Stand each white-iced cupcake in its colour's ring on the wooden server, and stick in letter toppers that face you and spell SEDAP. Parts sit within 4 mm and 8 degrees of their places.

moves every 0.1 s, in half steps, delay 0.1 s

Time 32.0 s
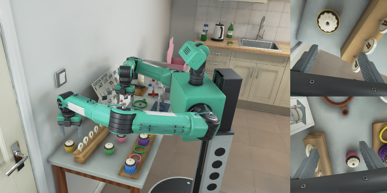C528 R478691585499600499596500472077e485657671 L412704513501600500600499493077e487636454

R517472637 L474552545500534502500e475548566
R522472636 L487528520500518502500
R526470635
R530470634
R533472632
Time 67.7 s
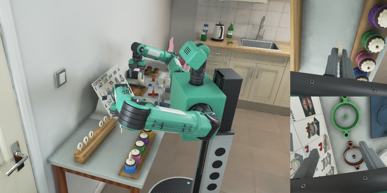C528 R493677654500600499596500472077e559657709 L478696526500600501596501471005e501620437

L547514408
L540510421500498498500e554514430
L532508437
L518504465
hold
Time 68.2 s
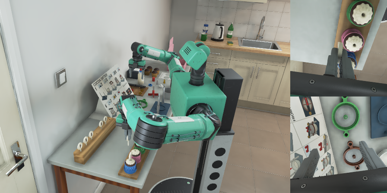C528 R493677654499600499596500472077e560657709 L488699504500600501596500472005e515623417

hold
L502498500
L507498497
L524500491
L542502487502500500500
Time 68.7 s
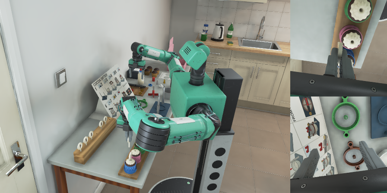C528 R493677655500600499596500472077e560657709 L489700503500600501596500472005e516624416

L544506487504500501500
L533510491
L517514496502500498500
L507518497
L502524498
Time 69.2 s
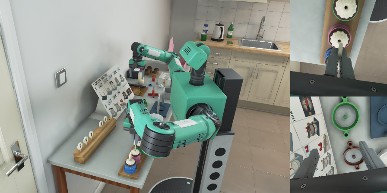C528 R493677654499600499596500472077e560657709 L497702501500600503596500472005e520626411

L502526498e490510506
L502526498e490506506
L502522498
L502514498
hold
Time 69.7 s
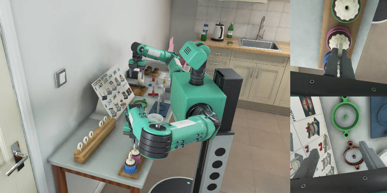C528 R493677654499600499596500472077e560657709 L497708501501600503596500472005e518628412

hold
hold
hold
hold
hold
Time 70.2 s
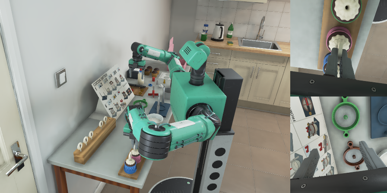C528 R493677654500600499596500472077e560657709 L497709501501600503596500472005e518629412

L502498498500500500525
hold
hold
hold
L502494498
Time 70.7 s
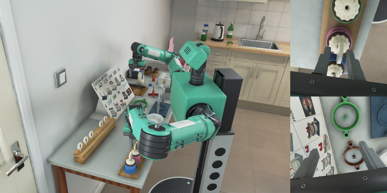C528 R493677654500600499596500472077e560657709 L497709501501600503596500472030e518629412

L502472498
L502448498
L502434498
L499434504
L483448523e490468527
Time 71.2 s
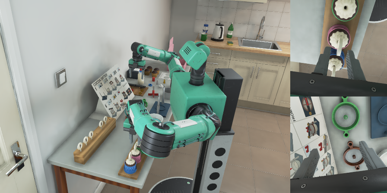C528 R493677654500600499596500472077e560657709 L497700501501600503596500472030e521625411

L465468546
L449486567498502502500
L440498579
L437506584e429492589
L439510583500502500500e436498588
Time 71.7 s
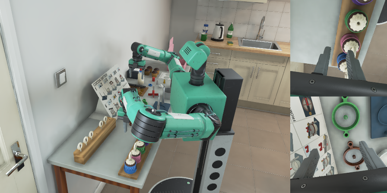C528 R493677654500600500596500472077e559657709 L487693514500600501596500471030e510619424

L439512581e440504587
L439512583500502502500e444510588
L437512582e450514589
L437512582500502502500e454520590
L437512582e460520591
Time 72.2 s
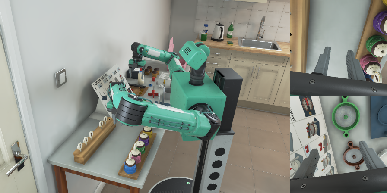C528 R493677654500600500596500472077e559657709 L470696536501600501595499470030e495620448

L437512582500502502500e463522592
L437512580e469522594
L440512579500502502500
L447510566
L461508549
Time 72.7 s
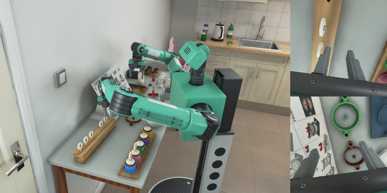C528 R493677655500600500596500472077e559657709 L454699558501600500595499468030e486626472

L478502524502500502500
L495500505
hold
hold
L502520500
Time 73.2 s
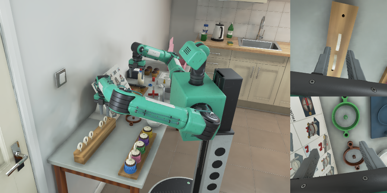C528 R493677654500600500596500472077e559657709 L448701565500600500595500468030e484629480

L503542503e494520511
L504550501e494522511
L502540498
L503526497
L502512498
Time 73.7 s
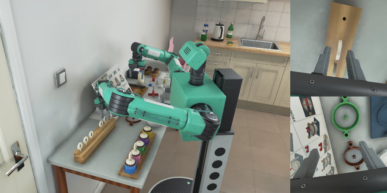C528 R493677655500600499596500472077e559658709 L448710565500600500595500468030e483633481

hold
hold
L502498498500500500470
hold
hold
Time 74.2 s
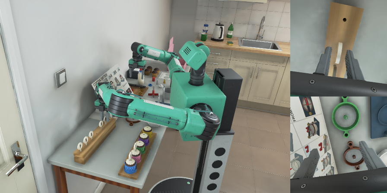C528 R493677654500600499596500472077e559657709 L448712565500600500595500468016e483634481

hold
hold
hold
L502474498
L502448498
L503432497e508468500
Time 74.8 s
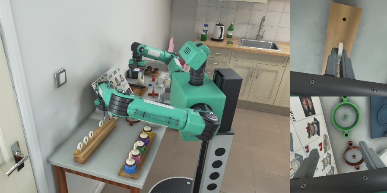C528 R493677654500600499596500472077e559658709 L448708565500600500595500468005e483633481

L507434495e511466498
L527446489e511468486
L552464479e513472470
L573480465500498500500e514472454
L586492455e516476446
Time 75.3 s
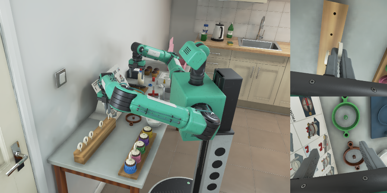C528 R493677655500600499596500472077e559657709 L455695562500600500595500468005e486624477

L589500448500498500500e517480440
L587506441e520484439
L582508434500498498500e522486435
L577510429
L570508423500498500500
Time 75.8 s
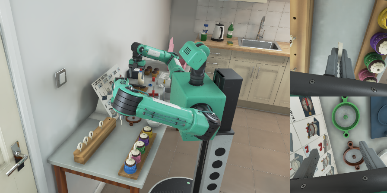C528 R493677655500600499596500472077e559657709 L477696548499600500595501470005e492618460

L565508418500498500500
L558510414e536496422
L551510415498498498500
L541506425498498500500
L529504441500498500500
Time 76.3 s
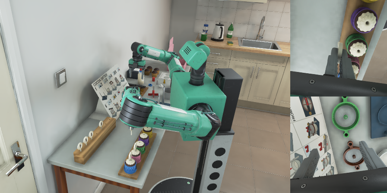C528 R493677654499600499596500472077e559657709 L492699527500600500596501471005e500617440

L516502467
hold
hold
hold
hold
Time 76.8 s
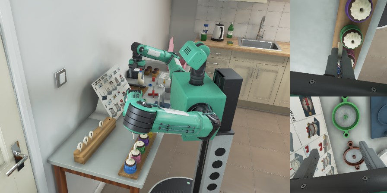C528 R493677655500600499596500472077e560657709 L494699521500600500596500472005e505618432

hold
L524500491
L544502485502500498500e514498483
L546506486e512500482
L533510489502500498500e507504487
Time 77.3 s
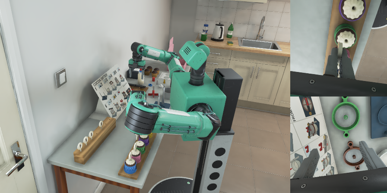C528 R493677654500600499596500472077e560657709 L499700520500600501596500472005e506618431

L518514494502500498500e501506494
L507518497e496510499
L502522498
L502526498
L502526498
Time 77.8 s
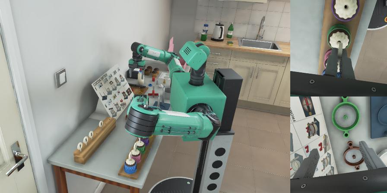C528 R493677655500600499596500472077e559657709 L502705519501600502596500472005e506620429

L502524498
L502514498
hold
hold
L502498498500500500525
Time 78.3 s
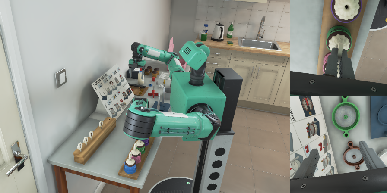C528 R493677654500600499596500472077e559657709 L502709519501600502596500472005e504623430

hold
hold
hold
hold
hold
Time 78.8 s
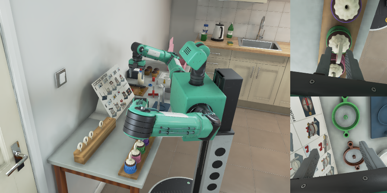C528 R493677654500600499596500472077e559657709 L502709519501600502596500472030e504623430

L502496498
L502474498
L502450498
L502434498e524466491
L498434498e524466493
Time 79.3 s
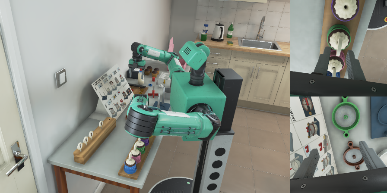C528 R493677654500600499596500472077e559657709 L503702519501600502596500472030e506620429

L475448501
L448466505
L419486507
L404500510498502502500e474514523
L400508509e469516530
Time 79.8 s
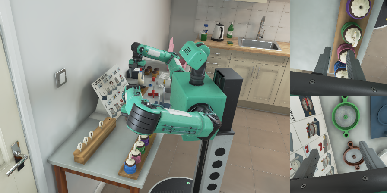C528 R493677654500600500596500472077e559657709 L490693520501600502596499472030e508617429

L399510511500502502500e468518532
L398514508500502502500e466524534
L398516508e465524537
L398516508500502502500e467522540
L397514510500504502500
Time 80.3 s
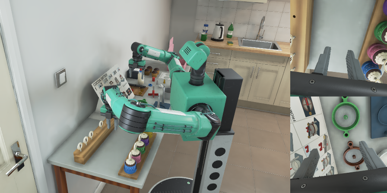C528 R493677654499600500596500472077e560657709 L462696523501600501595499470030e500622437

L399514511
L402514509500502502500
L416512508e471522547
L435510506
L465504503
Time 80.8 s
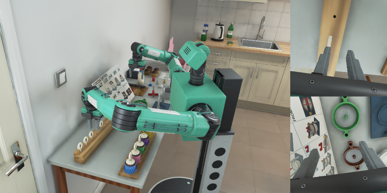C528 R493677654500600500596500472077e560657709 L438700525501600500595499468030e491629449

hold
hold
hold
L501520496
L499542496
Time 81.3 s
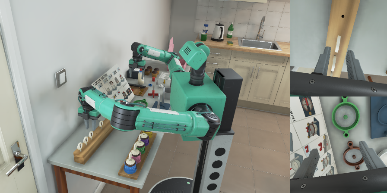C528 R493677654499600499596500472077e560657709 L435701525500600500595500468030e490630451

L499550496
L501542496e492518507
L503526497e494510507
L504510501
hold
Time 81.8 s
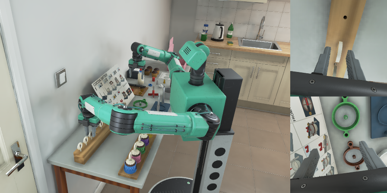C528 R493677654500600499596500472077e560657709 L434711525500600500595500468030e488635451

L502500498
L501500496500500500470
hold
L502498498
hold
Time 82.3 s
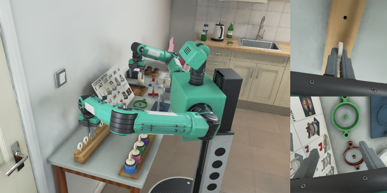C528 R493677654500600499596500472077e560657709 L434712525500600500595500468006e488635451

hold
hold
L502474498
L502448498
L502432498
L502430498e509466504
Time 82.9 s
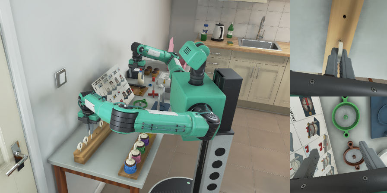C528 R493677654500600499596500472077e560657709 L434705525500600500595500468005e489633451

L504426499
L514424501
L545454508
L579492513500498500500e516478483
L602512518e516480481
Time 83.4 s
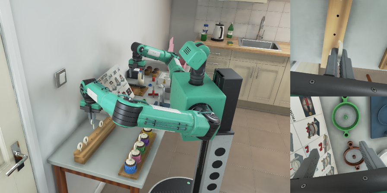C528 R493677655500600499596500472077e560657709 L440690526500600500595500468005e492625450

L612516522500498500500e514482485
L616516523e511486488
L618518524500498500500e509486496
L616518523e506486501
L616516523500498498500e502486509
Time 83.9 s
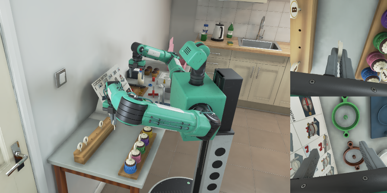C528 R493677654500600499596500472077e560657709 L469695533499600500595501470005e496619446

L616516523500498498500e500484516
L614516523e499484522
L598514519500498500500
L579512515
L545506508
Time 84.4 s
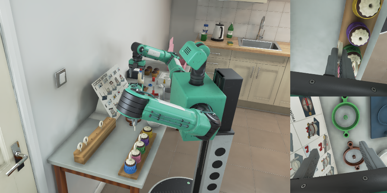C528 R493677655500600499596500472077e559657709 L496699539499600500596501472005e497614450

hold
hold
hold
L523500491498500500500
L542502485496500501500
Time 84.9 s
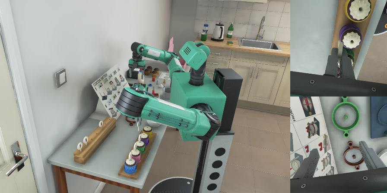C528 R493677654500600499596500472077e559657709 L500699540500600500596500472005e497614452

L542506485496500501500
L531508488e502490509
L516514493498500500500e498496510
L507518497
L502524498
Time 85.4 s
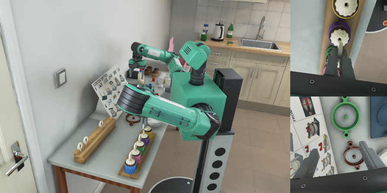C528 R493677654499600499596500472077e559657709 L508702537499600497596500472005e497612453

L502526498
L502526498
L502524498
L502514498
hold
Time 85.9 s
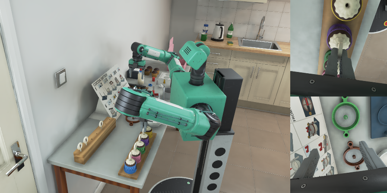C528 R493677654500600499596500472077e559657709 L508709537500600497596499472005e494615455

hold
hold
L502498498500500500525
hold
hold
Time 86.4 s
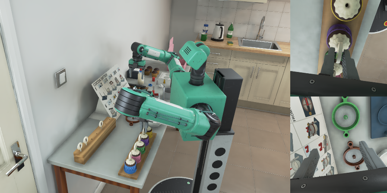C528 R493677654500600499596500472077e559657709 L508709537500600497596500472026e494616455

hold
L502486498
L502462498
L502442498
L503432497e526466483
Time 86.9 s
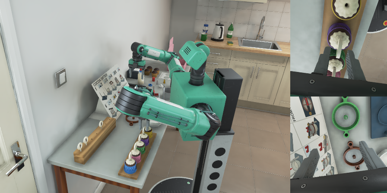C528 R493677654500600499596500472077e559657709 L508704537499600497596500472030e495614454

L490438492
L465454482
L439474470
L419490460502502500500e511524451
L409502456e508528453
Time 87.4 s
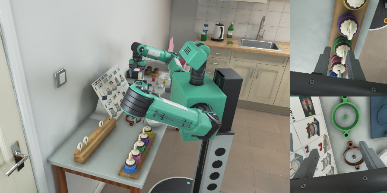C528 R493677654500600499596500472077e559657709 L499692533500600497596500472030e501611446

L407506455502502500500e505530460
L407508455e501532467
L407510455e500530473
L407510455502502502500e498528479
L407510455502502500500e495528485
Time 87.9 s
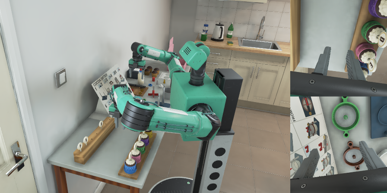C528 R493677654500600499596500472077e559657709 L473694521500600498595500470030e502618436

L407510455e492528490
L407512455e491528496
L407510457502502502500e487528501
L409510458e487526503
L407510455502502502500e484526509
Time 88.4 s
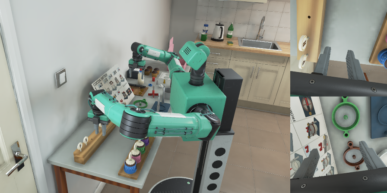C528 R493677654500600499596500472077e560657709 L449697510500600500595500469030e501626433

L409510456e480526516
L416508461502502500500e479524520
L431506469
L455504480
L482500490
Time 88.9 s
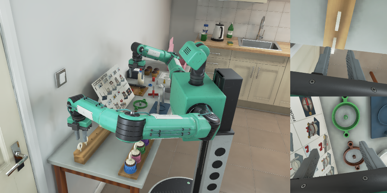C528 R493677654500600499596500472077e560657709 L427700499500600501595500467030e496632437

hold
L502498498
hold
hold
L500520498
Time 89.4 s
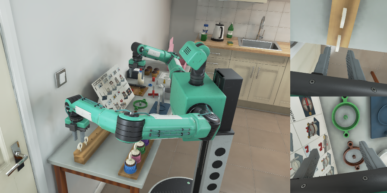C528 R493677654499600499596500472077e560657709 L426701499500600500595500467030e496633437

L500542498
L500552498
L502542498e493518505
L502526498
L502510498
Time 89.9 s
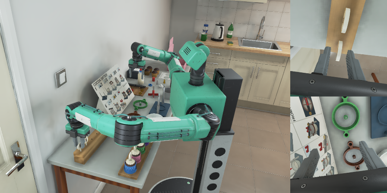C528 R493677654500600500596500472077e560657709 L425711499500600500595500467030e494637437

L502502498
hold
L502500498500500500470
hold
hold
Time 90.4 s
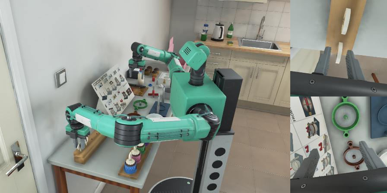C528 R493677654500600499596500472077e560657709 L425712499500600500595500467018e494638437

hold
hold
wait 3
L502472498
L502448498
L502432498
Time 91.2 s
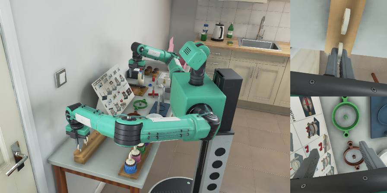C528 R493677654500600499596500472077e560658709 L425710499500600500595500467005e494637437

L504432499e507468504
L508428502e509462506
L519430508
L543452528500498500500
L566476545
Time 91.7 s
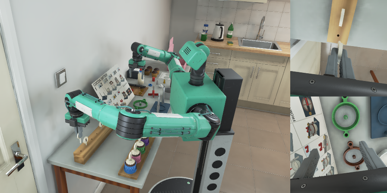C528 R493677654500600499596500472077e560657709 L427692500500600500595500467005e497629437

L582496557e505480503
L587504560e505480505
L591510563500498500500e500486510
L591510563e497488516
L591510563e493488521
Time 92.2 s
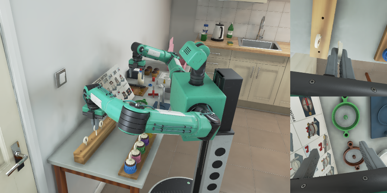C528 R493677655500600499596500472077e560657709 L447691515499600500595501469005e499623438

L591512563500498498500e492486527
L590514565e488486534
L588512564e487486540
L589512562500498500500e486486544
L591512563e485486550
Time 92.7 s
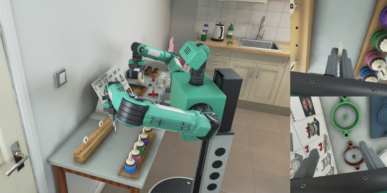C528 R493677654500600499596500472077e559657709 L470694532499600500595500470005e497619445

L591512563e483486558
L589512562e484486564
L589512562500498500500e485486570
L587512562e487486577
L574510553
